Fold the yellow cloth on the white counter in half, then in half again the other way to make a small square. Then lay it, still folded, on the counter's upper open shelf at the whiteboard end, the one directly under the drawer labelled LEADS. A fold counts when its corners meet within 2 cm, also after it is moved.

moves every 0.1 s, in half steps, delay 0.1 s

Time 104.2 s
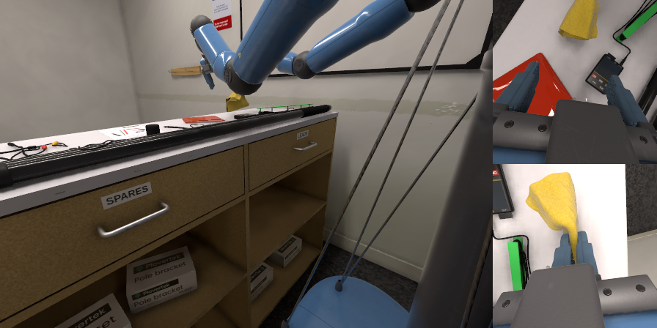C519 R487508535472596500429480568010e551486480 L471503497521580557594500465094e494496404

R494426495 L489480475
R498456498 L493490487500500498500
R500486500500500500500
hold
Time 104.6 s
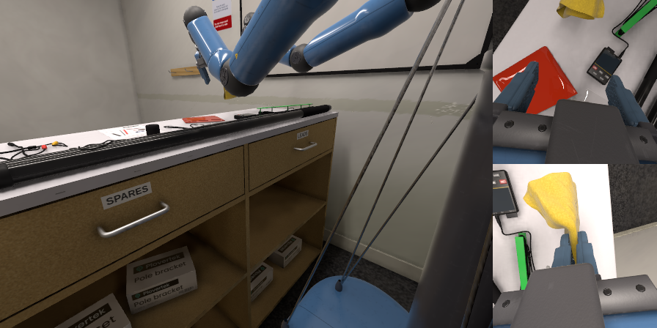C519 R486496534472596503430478568010e548481481 L468500492522579558594500465094e491497402

hold
hold
hold
L502498498
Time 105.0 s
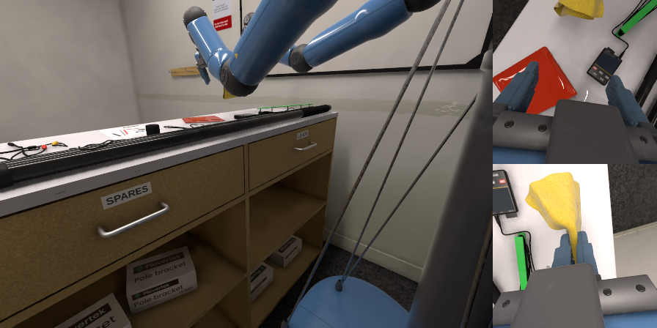C519 R486496534472596503430477568010e548481481 L468500492522579558594500465094e491497402

R500498498 L502496496
hold
hold
L500500498
